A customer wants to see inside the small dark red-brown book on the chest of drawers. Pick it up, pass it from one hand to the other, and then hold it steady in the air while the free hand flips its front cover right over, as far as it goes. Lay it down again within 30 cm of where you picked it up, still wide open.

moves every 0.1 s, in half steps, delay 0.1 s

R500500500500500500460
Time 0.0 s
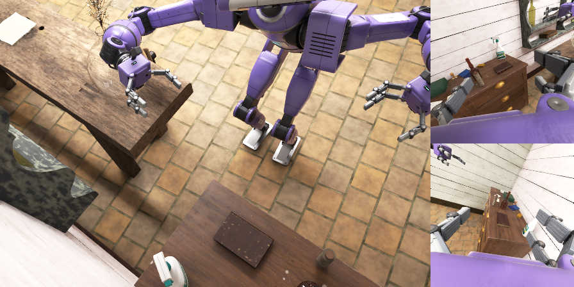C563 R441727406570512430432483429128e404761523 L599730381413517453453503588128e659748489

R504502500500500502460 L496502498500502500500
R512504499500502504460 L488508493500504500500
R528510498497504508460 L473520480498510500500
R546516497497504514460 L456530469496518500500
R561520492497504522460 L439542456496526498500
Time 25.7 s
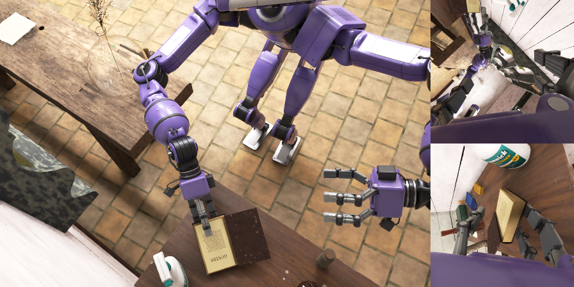C563 R471777322522565427483576562078e423748443 L548707324402517513479443421128e633698396

R495546510524498506500
R496546508526500508500
R500542506526500508500
R499540508526500508500
R497528512524500508500
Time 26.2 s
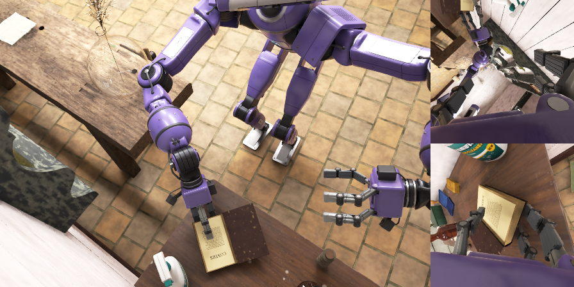C563 R470789324518580443478559577078e428746438 L548707324402517513479443421128e633698396

R495518518520500507500
R493504522514500505500
R490492527508500503500e485484509
R490478535
R490454537
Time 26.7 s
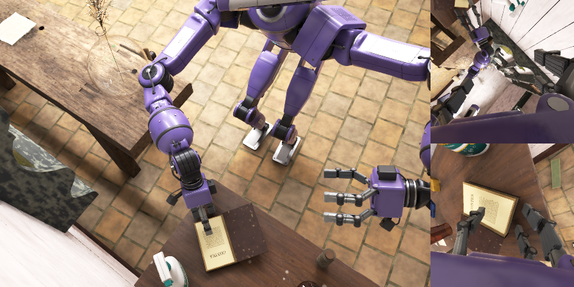C563 R468791330514588454475548584078e430743435 L548707324402517513479443421128e633698396

R487438539
R487428539
R490434533
R493454522
R495476512 L500500500
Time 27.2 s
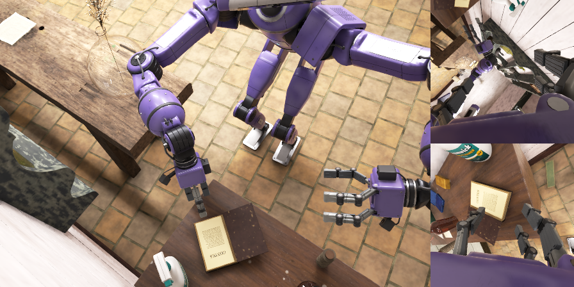C563 R465775340514588454475548584078e421736442 L548707324402517513479443421128e633698396

hold
hold
hold
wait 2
R502502498
hold
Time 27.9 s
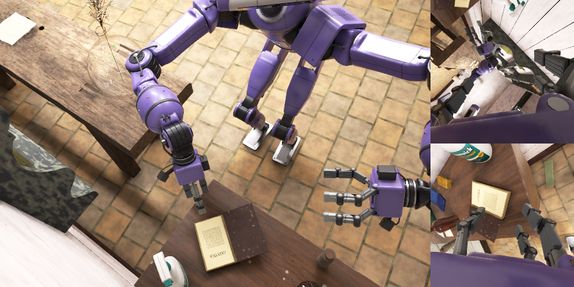C563 R465773340514588455475548584078e420734443 L548707324402517513479443421128e633697396

hold
hold
hold
hold
hold
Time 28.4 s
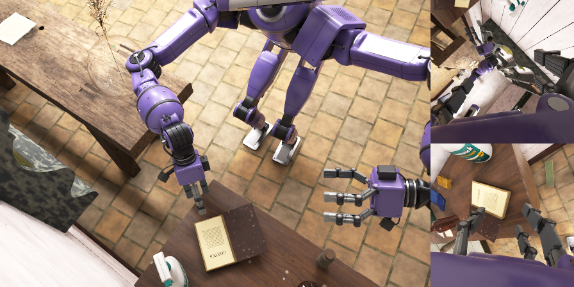C563 R465773340514588455475548584078e420735443 L548707324402517513479443421128e633697396

hold
hold
hold
hold
hold
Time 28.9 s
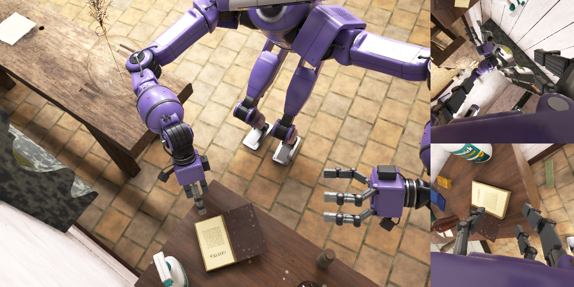C563 R465773340514588455475548584078e420735443 L548707324402517513479443421128e633697396

done
